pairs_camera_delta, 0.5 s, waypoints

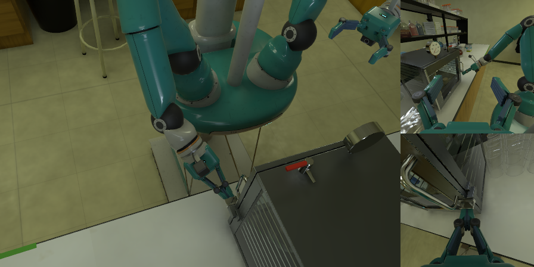R 67 148 763, 60 78 18, -79 61 0, 0. L 338 -194 734, -74 56 -36, -67 -63 40, 96. Camera 1719, 9 -55 -83

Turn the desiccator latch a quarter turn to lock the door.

R: position x=-48 y=-38 z=-8 rotation rx=-0.3 ry=+0.4 rz=-0.3 grip=+46 | L: position x=+0 y=+0 z=+0
